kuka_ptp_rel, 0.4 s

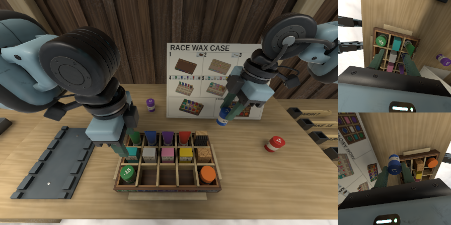R joints 143 47 -100 111 -70 82 -31, 476 -183 148, 0 17 -99, -100 -5 -1, 36. L joints 134 35 -85 125 106 -94 2, 375 110 142, -1 0 -100, 100 0 -1, 54. Torso joints 343. Base. Head 0 47. Camera 214 0 423, 68 0 -73, 0 -100 0

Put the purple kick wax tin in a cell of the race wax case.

R: PTP_REL {A1 2.68, A2 -10.70, A3 4.25, A4 5.27, A5 4.28, A6 -1.76, A7 9.42}
R: GRIP(32.8)
L: PTP_REL {A1 -2.02, A2 -6.54, A3 -2.18, A4 -23.18, A5 -4.78, A6 -1.81, A7 -16.88}
